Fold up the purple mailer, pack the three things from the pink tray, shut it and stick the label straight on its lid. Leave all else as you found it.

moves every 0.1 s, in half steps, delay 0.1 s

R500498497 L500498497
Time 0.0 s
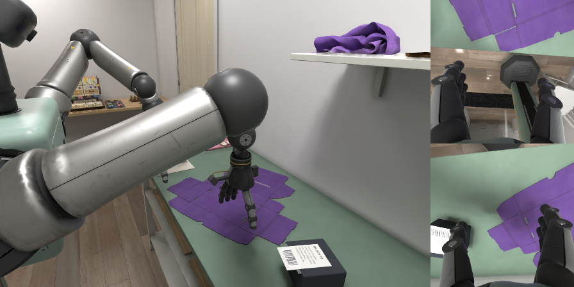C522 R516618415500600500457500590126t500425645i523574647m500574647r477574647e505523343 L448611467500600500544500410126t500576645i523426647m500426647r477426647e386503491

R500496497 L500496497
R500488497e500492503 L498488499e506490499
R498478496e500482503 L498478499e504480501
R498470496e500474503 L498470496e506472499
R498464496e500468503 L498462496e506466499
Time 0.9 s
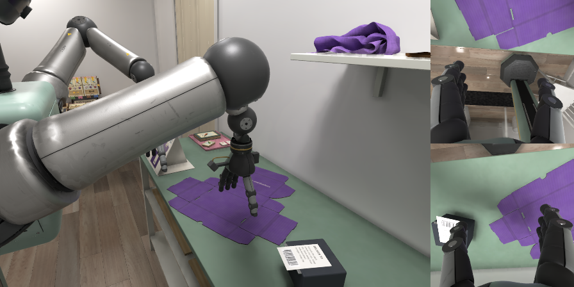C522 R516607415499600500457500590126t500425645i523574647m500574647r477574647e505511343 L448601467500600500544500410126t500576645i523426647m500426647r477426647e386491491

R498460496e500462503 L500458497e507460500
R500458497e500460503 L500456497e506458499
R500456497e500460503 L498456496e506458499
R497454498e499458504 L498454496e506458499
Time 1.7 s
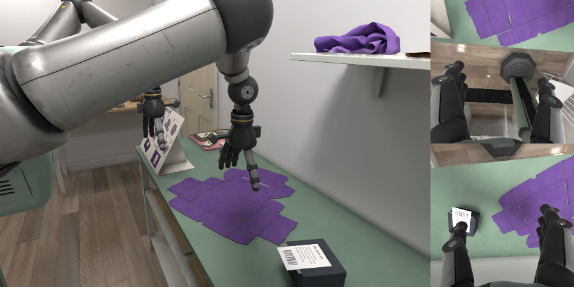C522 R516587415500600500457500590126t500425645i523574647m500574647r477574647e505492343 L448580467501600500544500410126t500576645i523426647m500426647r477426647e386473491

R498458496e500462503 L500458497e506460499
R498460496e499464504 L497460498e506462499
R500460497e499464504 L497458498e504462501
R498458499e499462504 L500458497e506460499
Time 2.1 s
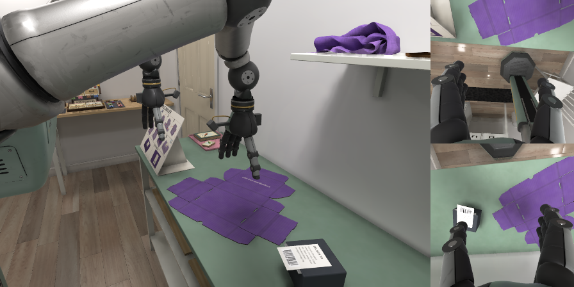C522 R516578414499600500457500590126t500425645i523574647m500574647r477574647e505484343 L448571467500600500544500410126t500576645i523426647m500426647r477426647e386464491

R498460499e499464504 L500460497e507460500
R498460496e500462503 L498458496e506460499
R498458496e500462503 L498458496e506460499
R498458496e500462503 L500458497e506460499
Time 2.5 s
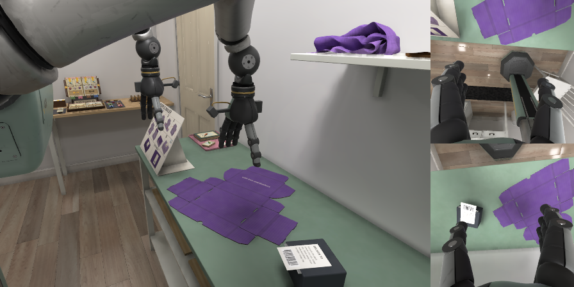C522 R516571415499600500457500590126t500425645i523574647m500574647r477574647e505475343 L448564467500600500544500410126t500576645i523426647m500426647r477426647e386455491

R500460497e499462504 L500458497e506462499
R500460497e499464504 L498460496e506462499
R498466496e502468504 L498466496e509464502
R498476496e502472504 L500474497e512470504
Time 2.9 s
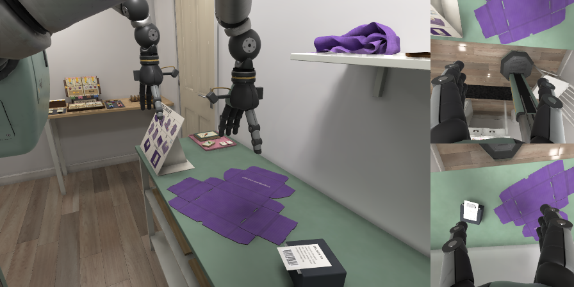C522 R516562415500600500457500590126t500425645i523574647m500574647r477574647e505466343 L448555467500600500544500410126t500576645i523426647m500426647r477426647e386446491

R500486497 L500484497e509482502
hold
hold
hold
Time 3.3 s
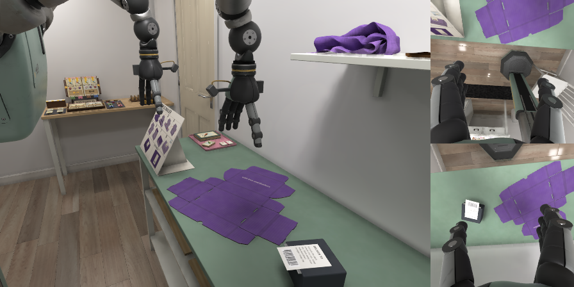C522 R516558415499600500457500590126t500425645i523574647m500574647r477574647e505462344 L448550467500600500544500410126t500576645i523426647m500426647r477426647e387442491

hold
hold
B500502501
B501510504
B502523509
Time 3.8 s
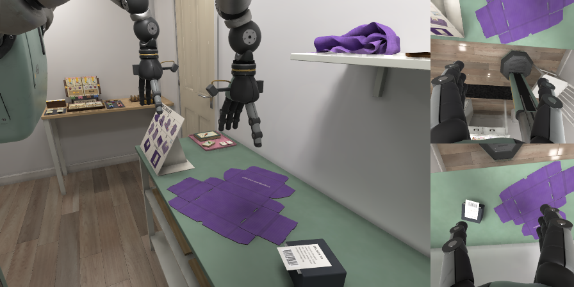C522 R516557415499600500457500590126t500425645i523574647m500574647r477574647e505462344 L448550467500600500544500410126t500576645i523426647m500426647r477426647e386442491

B503536514
B504546518
B504550519
B504548519
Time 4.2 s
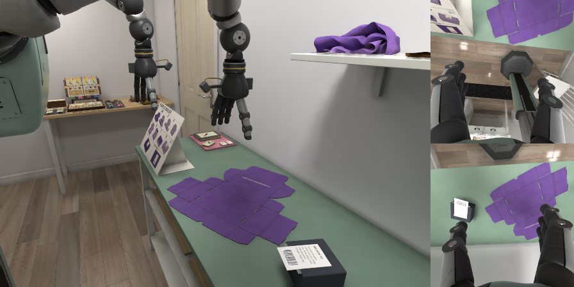C522 R509557432499600501453499588126t500425645i523574647m500574647r477574647e500462362 L439550481500600501548501412126t500576645i523426647m500426647r477426647e376442505

B503541516
R503496484 B502528511
B501514506
L506494481
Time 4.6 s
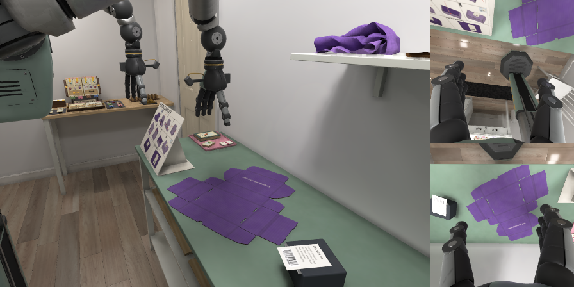C522 R497557458500600499449501586126t500425645i523574647m500574647r477574647e494462384 L425551504501600499552499415126t500576645i523426647m500426647r477426647e362441520

hold
hold
hold
hold
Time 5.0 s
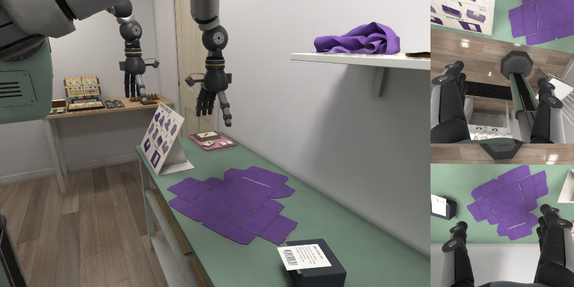C522 R499557455499600501449499586126t500425645i523574647m500574647r477574647e494462384 L426550501500600501552501415126t500576645i523426647m500426647r477426647e362441521

hold
hold
hold
hold
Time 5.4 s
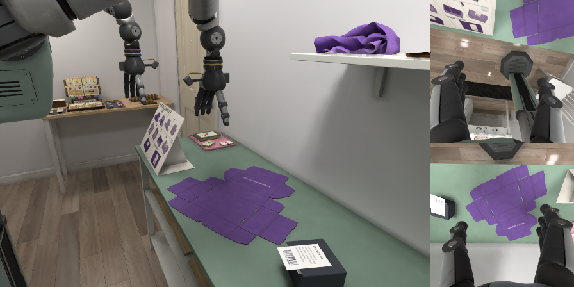C522 R497557458500600500448500586126t500425645i523574647m500574647r477574647e493462385 L424550503501600500552500415126t500576645i523426647m500426647r477426647e361442521

R500498494
E492509
E476530
E460551
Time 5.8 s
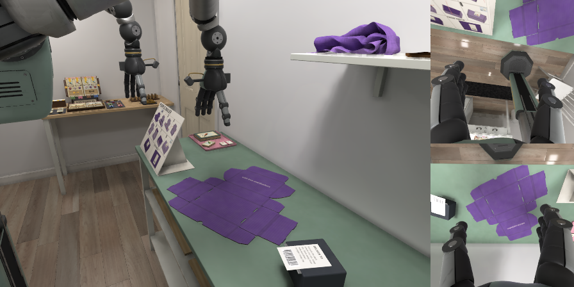C522 R498557457499600500449499586126t500425645i523574647m500574647r477574647e493462385 L425550502500600500552500415126t500576645i523426647m500426647r477426647e361442521

E455557
E468541
hold
hold
